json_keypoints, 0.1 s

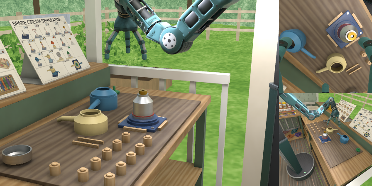R 389 -401 278, -1 -4 -100, 19 98 -4, 146, tips 0 -82 153, 70 40 153, -71 41 152. Base. Camera 546 991 491, -14 -96 -26, -99 15 0
{"arm": {"points": [389.9, -395.9, 397.8, 373.0, -482.6, 281.7, 404.5, -319.7, 274.2], "thumb": [0.0, -81.8, 152.6], "index": [70.1, 40.5, 152.7], "middle": [-70.5, 40.7, 152.1]}, "base": [0.0, 0.0, 0.000]}

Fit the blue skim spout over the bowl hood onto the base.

{"arm": {"points": [411.1, -430.5, 424.0, 403.0, -521.6, 310.1, 418.2, -356.2, 298.5], "thumb": [0.0, -81.8, 152.5], "index": [70.0, 40.6, 152.8], "middle": [-70.2, 40.5, 152.4]}, "base": [-0.1, 0.0, 0.000]}
